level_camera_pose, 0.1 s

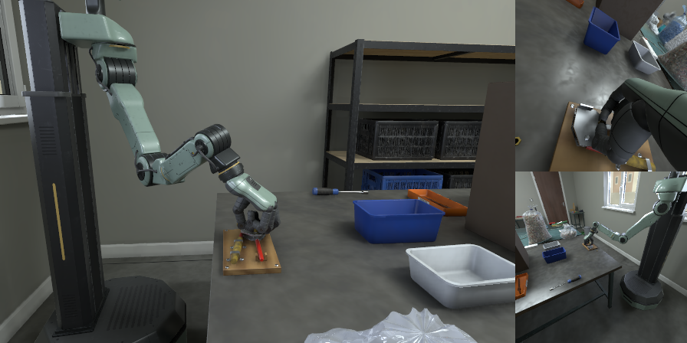R -1 332 753, -8 99 7, 97 9 -24, 0, tips 22 43 128, 25 67 130, 8 52 83, -13 48 74. Base. Camera 361, 0 22 98, 100 -1 0
R500583438492599507597509476000t500500500i500500500m500500500r500500500 B500500500

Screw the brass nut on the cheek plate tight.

R499583438492599507582511444000t502508496i501493497m500500496r500501497
